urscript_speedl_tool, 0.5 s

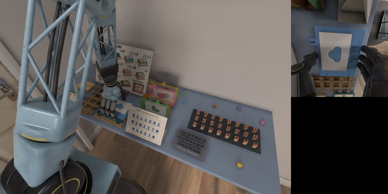R -197 674 563, -1 100 -3, -43 -3 -90, 126, tips 0 -78 176, 30 72 178, 0 72 178, -30 71 178. Base. Camera 1540, -3 73 68, 100 4 0

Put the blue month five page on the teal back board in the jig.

speedl(in_tool([-0.019, 0.000, 0.000, 0.00, 0.00, 0.00]), a=5)
rq_move(68)
set_thumb([0.000, 0.000, 0.000])
set_index([0.000, 0.000, 0.000])
set_middle([0.000, 0.000, 0.000])
set_ring([0.000, 0.000, 0.000])
set_base([0.000, 0.000, 0.000])
